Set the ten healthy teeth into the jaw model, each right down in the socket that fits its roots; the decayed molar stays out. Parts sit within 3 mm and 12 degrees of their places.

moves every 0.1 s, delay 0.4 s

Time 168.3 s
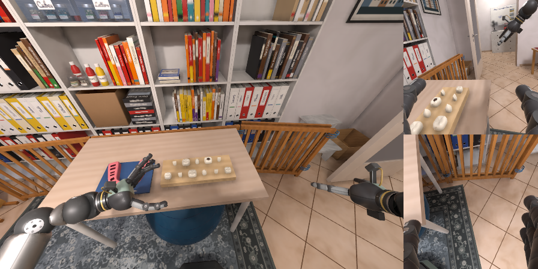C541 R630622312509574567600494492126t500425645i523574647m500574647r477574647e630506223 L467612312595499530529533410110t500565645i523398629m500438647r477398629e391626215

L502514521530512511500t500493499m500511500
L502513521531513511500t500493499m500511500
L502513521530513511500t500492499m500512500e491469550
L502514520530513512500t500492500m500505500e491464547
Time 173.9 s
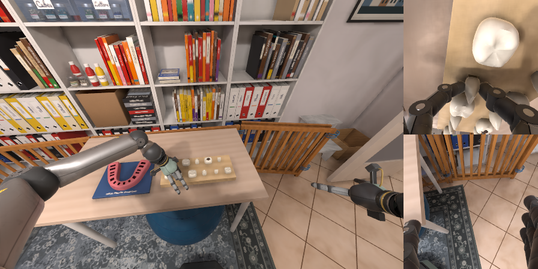C541 R630622312509574567600494492126t500425645i523574647m500574647r477574647e630506222 L473660352538591513469500595014t500518645i523406636m500486647r477406636e393586292

L451482494500511500500e475472484
L446492493500512500500e477481481
L445498492500512500500i500501501r500501501e480480483
L444499493500512500500e483481484
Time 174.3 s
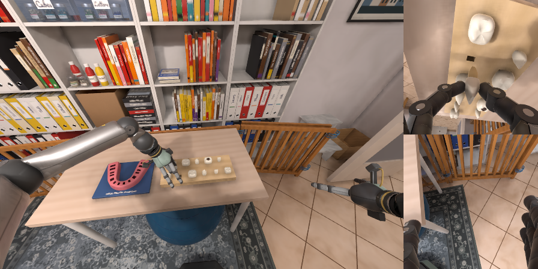C541 R630622312509574567600495492126t500425645i523574647m500574647r477574647e630506222 L464644351540591510477500597014t500518645i523408638m500486647r477408638e386575290

L444499494500512500500m500508497e487484486
L445501493500511500500t500495498i500502501r500502501e489483490
L445500493500511500500m500509496e493478491
L444500493500512500500i500502501r500502501e495476497
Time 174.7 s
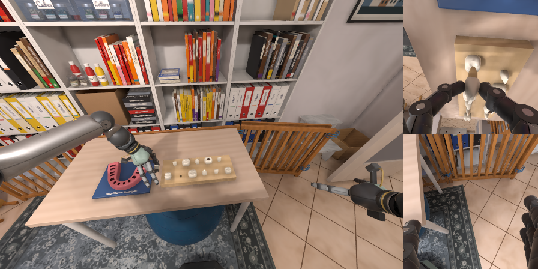C541 R630622312509574567600494492126t500425645i523574647m500574647r477574647e630506222 L441642348540591503495499600014t500518645i523409638m500486647r477409638e377567282

L445500493500512500500i500502501m500509497r500502501e499475500
L446501493500511501500e502479503
L447500494500510501500e505482507
L454503494500508501500e507487509
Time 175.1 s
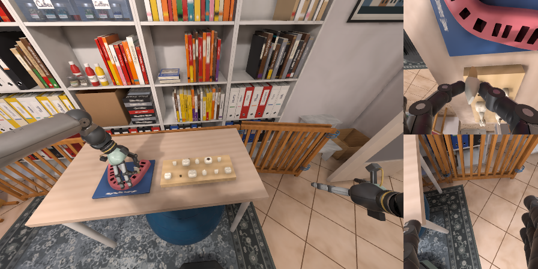C541 R630622312509574567600494492126t500425645i523574647m500574647r477574647e630506222 L417642345541591496512499599014t500518645i523411639m500486647r477411639e373559278

L466507495e506495507
L480508496m500508497e504500504
L492504498m500507498
Li500499499r500499499
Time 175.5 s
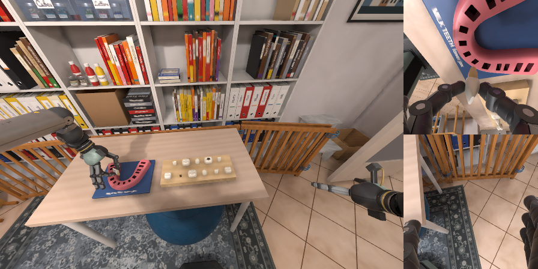C541 R630622312509574567600494492126t500425645i523574647m500574647r477574647e631506222 L395642343539591490526499596014t500518645i523412640m500486647r477412640e375552280

Lt500496499i500498499m500507497r500498499
Lm500508497
hold
hold
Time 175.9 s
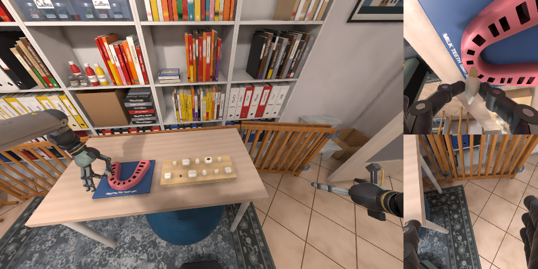C541 R630622312510574567600494492126t500425645i523574647m500574647r477574647e630506222 L389644342539592489527500596014t500518645i523412640m500486647r477412640e376552280

L501501499
hold
L501501499i500499499m500507497r500499499
hold
hold
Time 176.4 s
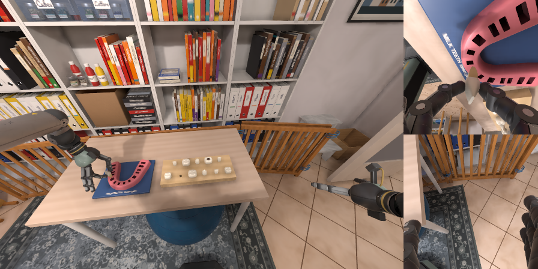C541 R630622312509574567600494492126t500425645i523574647m500574647r477574647e630506222 L389644342539592489527500596014t500518645i523410639m500486647r477410639e376552280

L501508498499502500500
L501516497498503500500
L501521498498502500500
L501522498
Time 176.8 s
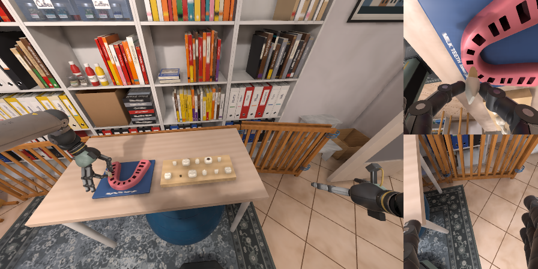C541 R630622312509574567600494492126t500425645i523574647m500574647r477574647e630506222 L390644342539592489527500596014t500518645i523410638m500486647r477410638e376552280

L500520498
L499515498500500500500
L500513499
L501512499
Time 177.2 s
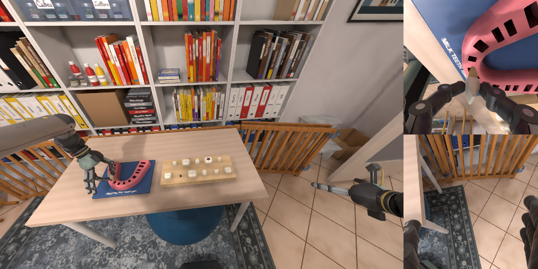C541 R630622312509574567600494492126t500425645i523574647m500574647r477574647e630506222 L390652341538591486530502595014t500518645i523409638m500486647r477409638e378556284

L500511499
L500509499
L500507499
L500505499
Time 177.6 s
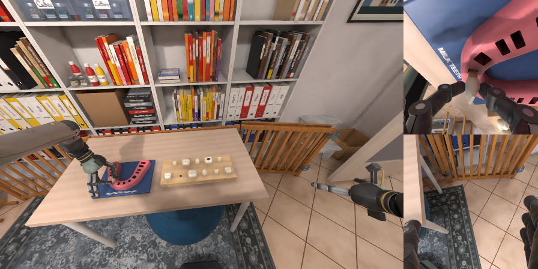C541 R630622312509574567600494492126t500425645i523574647m500574647r477574647e630506222 L390658341539591485530503595014t500518645i523409638m500486647r477409638e379559285

hold
L500502499
hold
hold
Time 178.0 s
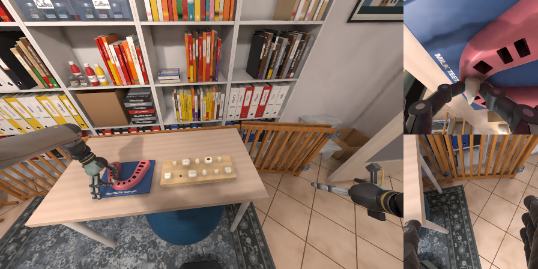C541 R630622312509574567600494492126t500425645i523574647m500574647r477574647e630506222 L390660341539591486530502595014t500518645i523409638m500486647r477409638e380561286

Lt500498499m500504499
L500501499t500501500m500501500
L500500499m500499500
Lt500501500
L500500499t500501500m500499500
L500499499t500502500m500499500
Lt500505500i500499500m500495500r500499500
L500498499t500508500i500494496m500491500r500494496
L500493499t500510500i500492494m500489500r500492494
L501488499t500511500i500492494m500488500r500492494
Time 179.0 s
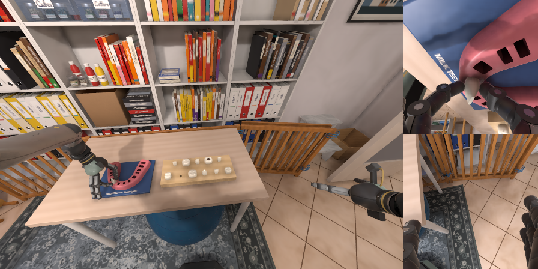C541 R630622312509574567600494492126t500425645i523574647m500574647r477574647e630506222 L390660341538591486530502595018t500520645i523409638m500484647r477409638e380561286

L506480500t500512500i500494495m500488500r500494495
L514473501500499500500t500512499i500496497m500488499r500496497
L530477503500496500500t500512499i500498498m500489499r500498498
L544486504500493500500t500508500
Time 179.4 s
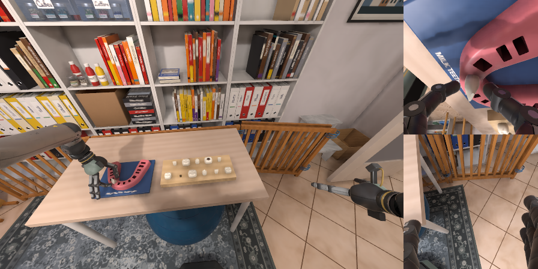C541 R630622312509574567600494492126t500425645i523574647m500574647r477574647e630506222 L390658341538591486530502595035t500528645i523403634m500475647r477403634e379559285

L552494505500491500500t500504500
L554499506500489499500i500498498m500498500r500498498
L553502506501489499500i500497498r500497498e500504500
L553502505501490499500
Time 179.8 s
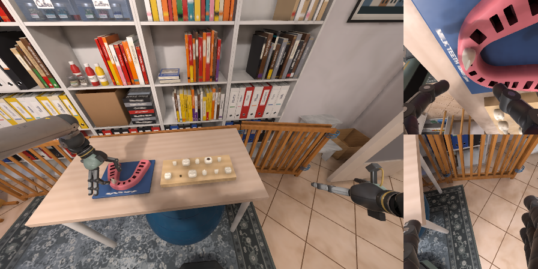C541 R630622312509574567600494492126t500425645i523574647m500574647r477574647e630506222 L399648342539591488526502597062t500541645i523398630m500462647r477398630e376555281

L553501505501490500500i500497497r500497497
L553502505500489500500
L553502505500489499500
L554502505501490499500
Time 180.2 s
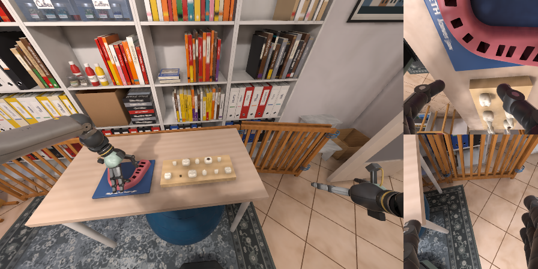C541 R630622312509574567600494492126t500425645i523574647m500574647r477574647e630506222 L422648345540591494511502599066t500543645i523400631m500459646r477400631e376557281

L553501505501490500500e517504517
L554501506501489500500e521503520
L554502505501489499500e522506520
L553502505501490499500e526506522
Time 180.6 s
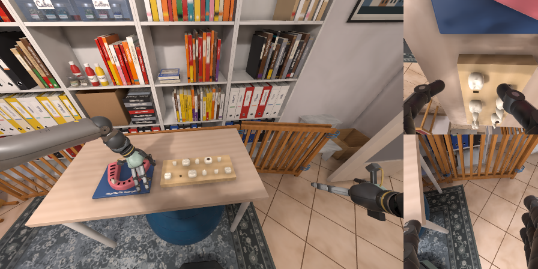C541 R630622312509574567600494492126t500425645i523574647m500574647r477574647e630506222 L446648348541591501495501600066t500543645i523398629m500459646r477398629e381561287

L552503505500491500500
L550503506501492500500
L538508503501495500500
L524510502
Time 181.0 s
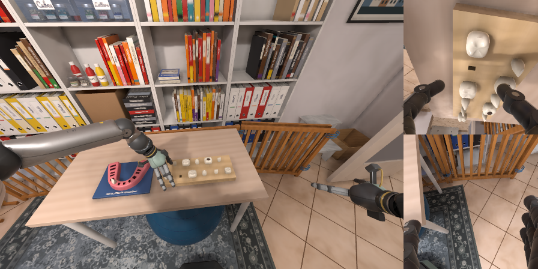C541 R630622312509574567600494492126t500425645i523574647m500574647r477574647e630506222 L469648351541591508479500598066t500543645i523397629m500459646r477397629e390563296

L511508500
hold
hold
hold
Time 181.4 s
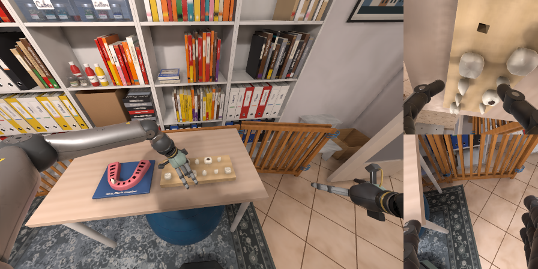C541 R630623312509574567600495492126t500425645i523574647m500574647r477574647e630506222 L488651353539591512470500595066t500543645i523397629m500459646r477397629e402568303

hold
hold
L498500499
hold
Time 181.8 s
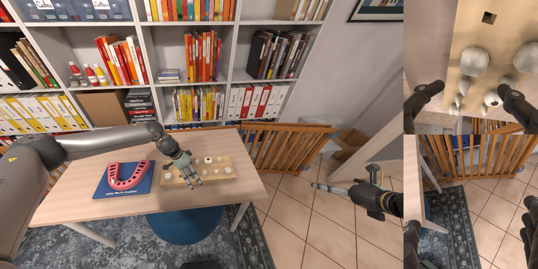C541 R630622312509574567600494492126t500425645i523574647m500574647r477574647e630506222 L490652354539591513470500595066t500543645i523397629m500459646r477397629e403568303

hold
hold
L499508500t500498500m500502500
L499516500t500495500m500505500
L499520500
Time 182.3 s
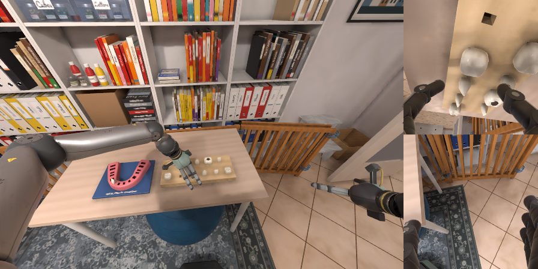C541 R630622312509574567600494492126t500425645i523574647m500574647r477574647e630506222 L490652354540591513470500595066t500543645i523397629m500459646r477397629e402568303

L499520500t500495500m500505500
L499517499500499499500t500495500m500505500
L500512499t500495500m500505500
L499508499t500495500m500505500
L499505499t500495500m500505500
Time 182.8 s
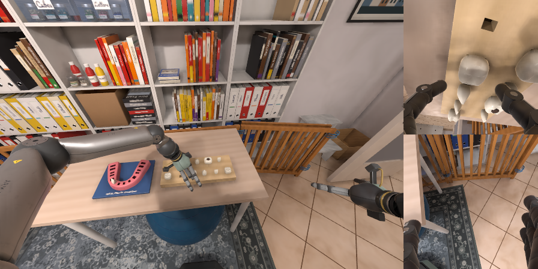C541 R630622312509574567600494492126t500425645i523574647m500574647r477574647e630506222 L489658354539591512470500595059t500540645i523397629m500463646r477397629e404572303

Lt500495500m500505500
Lt500495500m500505500
Lt500495500m500505500
Lt500495500m500505500
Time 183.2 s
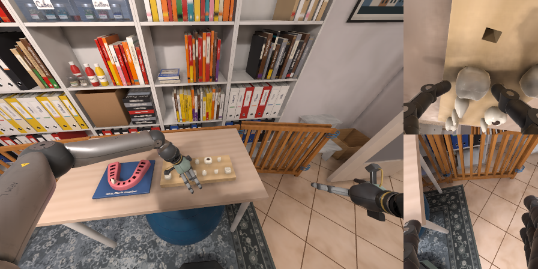C541 R630622312509574567600494492126t500425645i523574647m500574647r477574647e630506222 L490663354540591513469500595048t500534645i523397629m500468647r477397629e404574303

Lt500498499m500502499
Lt500496499i500504504m500507498r500504504
Li500506505r500506505
L499496499t500495499i500506505r500506505
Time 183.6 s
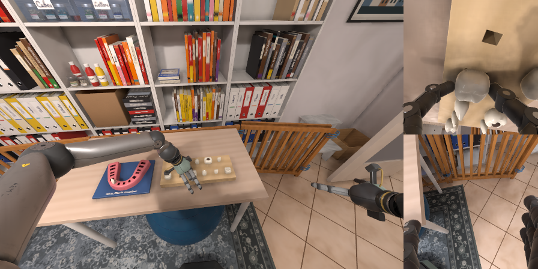C541 R630622312509574567600494492126t500425645i523574647m500574647r477574647e630506222 L490663354540591513469500595039t500530645i523397629m500473647r477397629e404574303

L499490499i500506505r500506505
L499477500i500506505r500506505
L496466500500498500500e494477501
L489462501500492500500i500501501r500501501
L480465502500486500500
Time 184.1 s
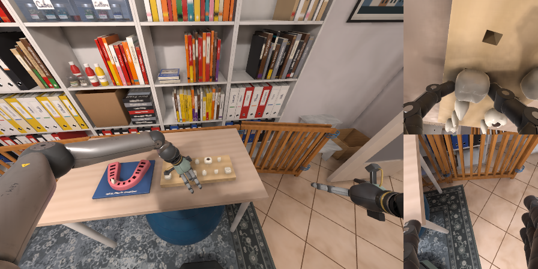C541 R630622312509574567600494492126t500425645i523574647m500574647r477574647e630506222 L489662354540591513469500595038t500530645i523403634m500473646r477403634e403573303

L473475504500483500500
L468486505500482500500
L465493505500481500500
L465497505500481500500
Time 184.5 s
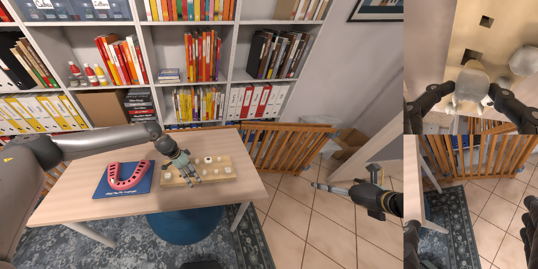C541 R630622312509574567600495492126t500425645i523574647m500574647r477574647e630506222 L486647355539591516461500592038t500529645i523407637m500473646r477407637e398565301

L465500505500481500500
L464500505500481500500
L463500506500481500500
L464500506500481500500e487495488
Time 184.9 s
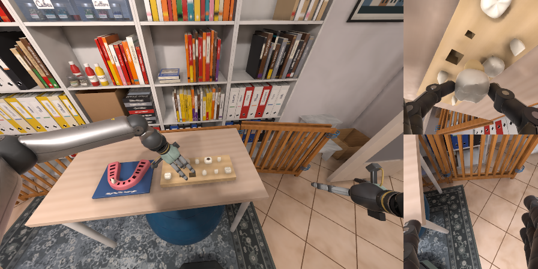C541 R630622312509574567600494492126t500425645i523574647m500574647r477574647e630506222 L473641357533591526438500578038t500529645i523406637m500473646r477406637e389563294

L465501506500481500500e491493491
L465500506500481501500e491497491
L466501505500482501500e492498492
L464501506500481500500
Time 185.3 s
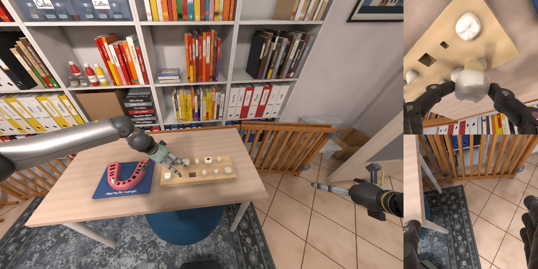C541 R630622312509574567600494492126t500425645i523574647m500574647r477574647e630506222 L457641360525591534418501557038t500529645i523406637m500473646r477406637e383563289

L465500506500481500500
L464500506500481500500
L463501506500482500500
L463502506500483501500
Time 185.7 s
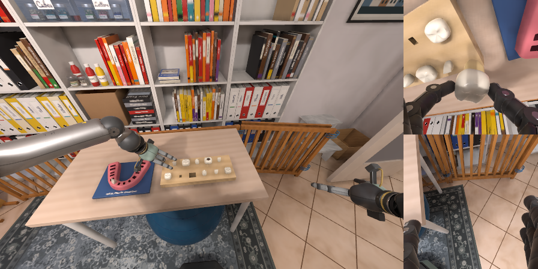C541 R630622312509574567600494492126t500425645i523574647m500574647r477574647e630506222 L442641363514591540405500532038t500529645i523406637m500473646r477406637e379562284

L468505505500488501500
L476508504500494500500
L486506502
hold
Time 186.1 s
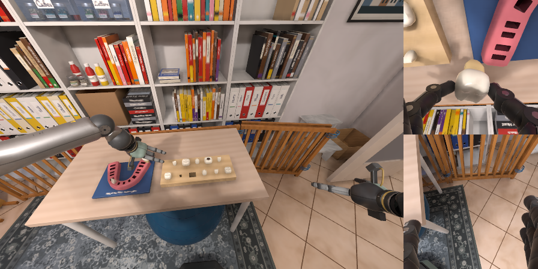C541 R630622312509574567600494492126t500425645i523574647m500574647r477574647e630506222 L426641366503591542400501505038t500529645i523406637m500473646r477406637e376563281

hold
hold
hold
L499508500
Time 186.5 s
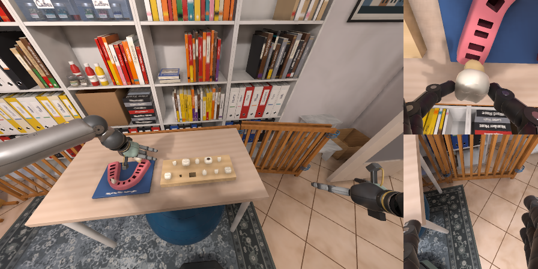C541 R630622312509574567600494492126t500425645i523574647m500574647r477574647e630506222 L417643368499591542400501496038t500529645i523406637m500473646r477406637e375564280

L499515500
L499519500
L499519501
L499518499e502503502
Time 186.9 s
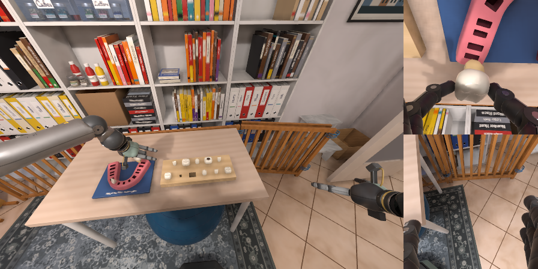C541 R630622312509574567600494492126t500425645i523574647m500574647r477574647e630506222 L417643368499591542400501497038t500529645i523406637m500473646r477406637e375564280

L500515499501501500500
L500513499
L500513498
L500511499
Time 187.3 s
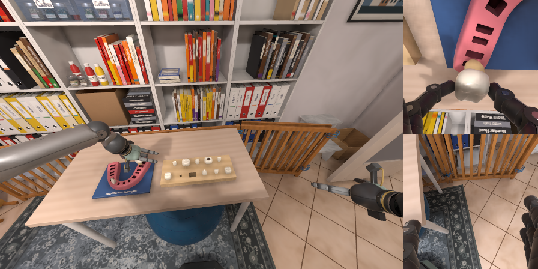C541 R630622312509574567600494492126t500425645i523574647m500574647r477574647e630506222 L417651369499591542400501496038t500529645i523406637m500473646r477406637e376567280

L500509499
L500506499
L500505499
hold
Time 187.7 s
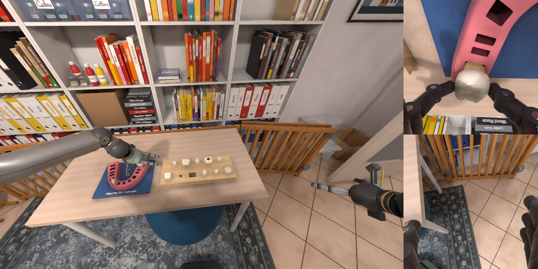C541 R630622312509574567600494492126t500425645i523574647m500574647r477574647e630506222 L417657369499591542400501497038t500529645i523406637m500473646r477406637e376569281

hold
L499501499t500497499m500505499
Lt500499500m500502500
L499500499t500501500m500499500
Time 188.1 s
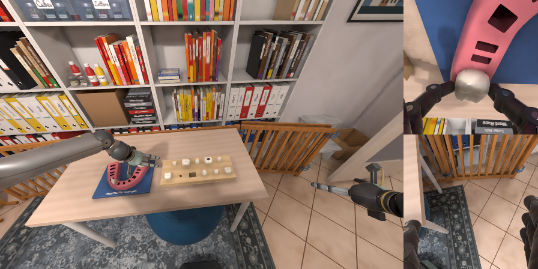C541 R630622312509574567600494492126t500425645i523574647m500574647r477574647e630506222 L417659369499591542400501497038t500529645i523406637m500474646r477406637e377570281

hold
L500499499t500501500m500499500
Lt500502500m500499500
L500498500t500504500m500497500
L499498499t500507500i500497498m500493500r500497498
L500493499t500507500i500494495m500492500r500494495
L501488499i500495496r500495496
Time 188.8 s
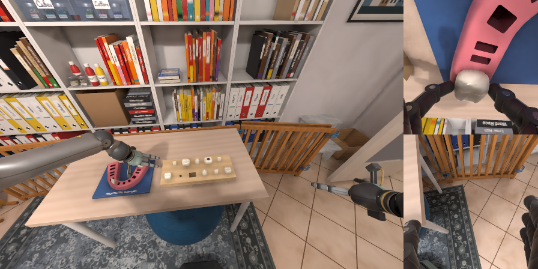C541 R630622312509574567600494492126t500425645i523574647m500574647r477574647e630506222 L417659369499591542400501497041t500531645i523406637m500472647r477406637e377570281

L504480498500503500500i500493494r500493494
L508476496500508500500t500502500i500496497m500498500r500496497
L513480493500513500500i500496496r500496496
L515489491499517500500i500497497r500497497
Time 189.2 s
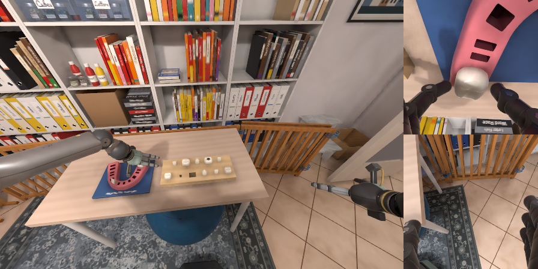C541 R630622312509574567600494492126t500425645i523574647m500574647r477574647e630506222 L417657369499591543400501497054t500537645i523404635m500465647r477404635e376569280

L517494491499519500500
L518498491500519500500e499494499
L519500491500520500500
L518500491500520500500
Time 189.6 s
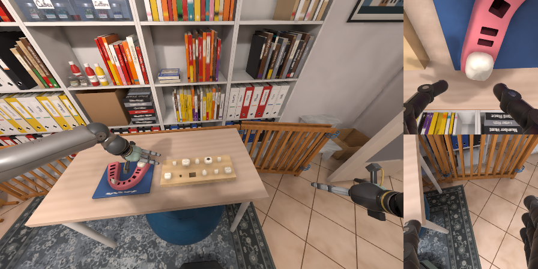C541 R630622312509574567600494492126t500425645i523574647m500574647r477574647e630506222 L422648367505591542401500512058t500539645i523400631m500463647r477400631e374565279

L519501491500519500500
L519501491500519500500
L519502491499520500500
L518502491499519500500
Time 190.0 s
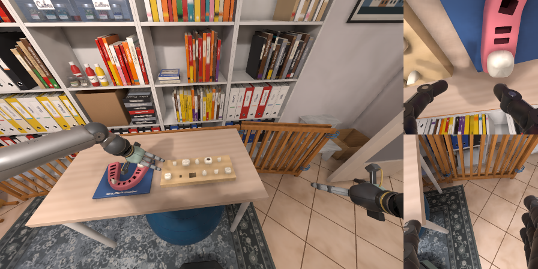C541 R630623312509574567600494492126t500425645i523574647m500574647r477574647e631507223 L430648363516591538408500540058t500539645i523398629m500463646r477398629e374565278

L518502491500519500500
L519502491500519500500
L519502491500520500500
L518503491500519500500e508495511
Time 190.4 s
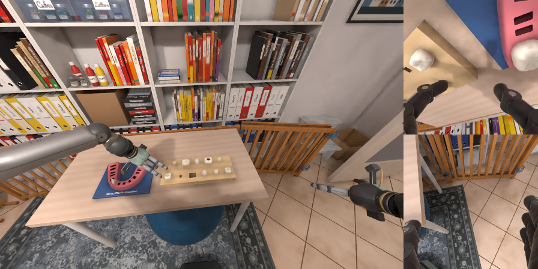C541 R630623312509574567600494492126t500425645i523574647m500574647r477574647e631506223 L438648359526591531424500565058t500539645i523398629m500463646r477398629e376565280

L519504491499519500500
L519504491499519500500
L519507491500515500500
L517511491500509500500
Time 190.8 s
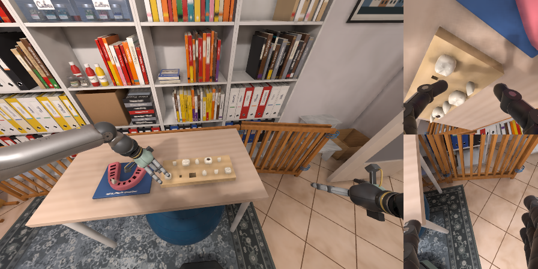C541 R630623312509574567600494492126t500425645i523574647m500574647r477574647e630506222 L447649355533592522446499584058t500539645i523398629m500463646r477398629e378564284

L510509493
hold
hold
hold
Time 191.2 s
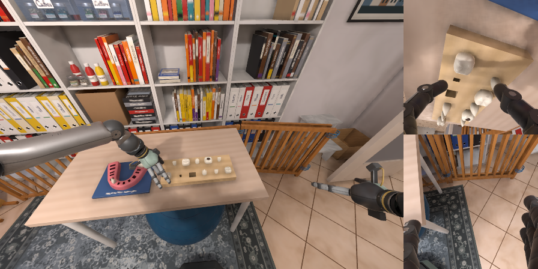C541 R630622312509574567600494492126t500425645i523574647m500574647r477574647e630506222 L455650352537592513468500595058t500539645i523398629m500463646r477398629e382564288

L500507499t500498500m500502500
L500515499t500495500m500505500
L499520498
L499520499t500495500m500505500
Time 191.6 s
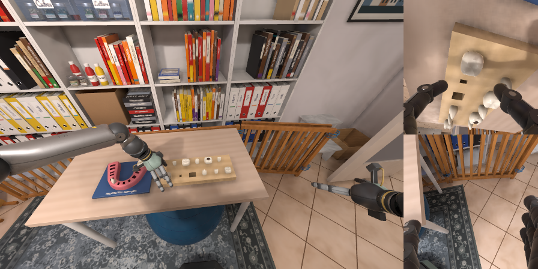C541 R630622312509574567600494492126t500425645i523574647m500574647r477574647e630506222 L457652351537592512469500595058t500539645i523398629m500463646r477398629e383564289

L499517499t500495500m500505500
L500512498t500495500m500505500
L500508499t500495500m500505500
L499505499t500495500m500505500
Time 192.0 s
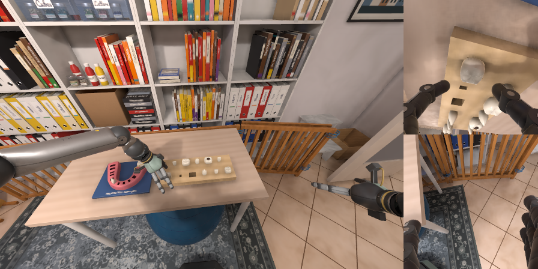C541 R630622312509574567600494492126t500425645i523574647m500574647r477574647e630506222 L457658351537592512469500595051t500535645i523398629m500467647r477398629e384568289

Lt500495500m500505500
L499501499t500495500m500505500
Lt500495500m500505500
Lt500495500m500505500
